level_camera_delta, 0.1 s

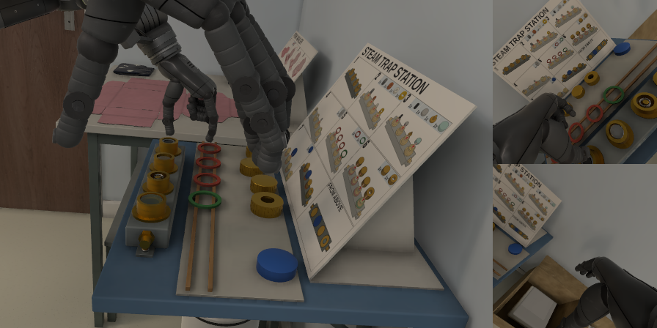R -37 103 261, 0 100 0, 99 0 12, 96, tips 15 -12 123, 21 106 124, 4 106 125, -13 107 122, -28 104 102. L -70 297 778, 0 100 -1, -99 0 16, 39, tips 15 -9 125, 15 -83 126, 7 -43 74, -10 -41 66, -22 -40 59. Base. Camera 386, 5 41 91, 99 -11 0

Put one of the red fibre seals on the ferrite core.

R500500500 L516509558501485500501t500500500i500499500m500500500r500500500l501500501 B500500500
